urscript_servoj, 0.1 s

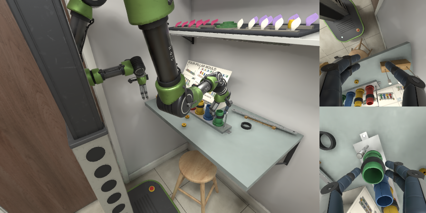R joints -19 10 79 -25 -56 -138, 568 -93 950, 0 2 -100, -97 26 1, 56, tips 0 -37 145, 12 36 147, -12 36 147. L joints -8 -39 133 -41 -77 -104, 272 270 1036, 10 3 -99, 46 89 7, 56, tips 0 37 145, 12 -36 147, -12 -37 147. Torso joints 841. Base. Camera -102 -568 1484, 42 74 -52, 84 -53 -8
servoj([-0.3268, 0.1699, 1.3779, -0.4282, -0.9811, -2.4106]) # right
rq_move(142) # right
set_thumb([0.000, -0.037, 0.145]) # right
set_index([0.012, 0.036, 0.147]) # right
set_middle([-0.012, 0.036, 0.147]) # right
servoj([-0.1454, -0.6782, 2.3182, -0.7166, -1.3407, -1.8137]) # left
rq_move(141) # left
set_thumb([0.000, 0.037, 0.145]) # left
set_index([0.012, -0.036, 0.147]) # left
set_middle([-0.012, -0.037, 0.147]) # left
set_torso([0.841])
set_base([0.000, 0.000, 0.0000])

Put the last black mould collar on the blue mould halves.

servoj([-0.3258, 0.1612, 1.4861, -0.4034, -1.0714, -2.4589]) # right
rq_move(126) # right
set_thumb([0.000, -0.041, 0.145]) # right
set_index([0.012, 0.040, 0.147]) # right
set_middle([-0.012, 0.040, 0.147]) # right
set_middle([-0.012, -0.036, 0.147]) # left
set_base([0.000, 0.000, 0.0001])
